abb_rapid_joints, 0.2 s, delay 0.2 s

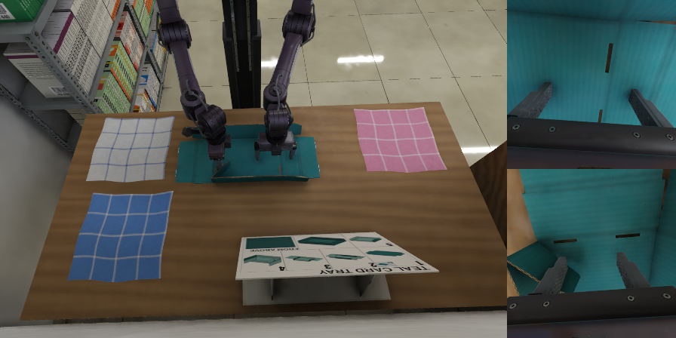R joints 9 -1 -14 79 -29 -87 -45, 467 -97 40, 0 -1 -100, -100 3 0, 70. L joints 7 -5 -20 75 22 -83 -3, 462 94 15, 0 0 -100, 2 100 0, 110. Torso joints 877. Base. Camera 964 12 871, -47 0 -88, 5 100 -2
T_ROB_R: MoveAbsJ [9.1,-0.7,-14.5,78.7,-28.7,-87.5,-45.4], vmax, fine, tool0;
T_ROB_R: g_MoveTo 70.1;
T_ROB_L: MoveAbsJ [6.9,-5.2,-19.6,75.5,22.1,-83.3,-3.2], vmax, fine, tool0;
T_ROB_L: g_MoveTo 110.0;
Set_torso [876.5];
Set_base [0.0,0.0,0.0];

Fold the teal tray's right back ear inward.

T_ROB_R: MoveAbsJ [14.7,-2.2,-16.1,71.8,-27.2,-86.2,-45.3], vmax, fine, tool0;
T_ROB_L: MoveAbsJ [6.9,-5.7,-18.9,73.7,22.0,-81.7,-2.8], vmax, fine, tool0;
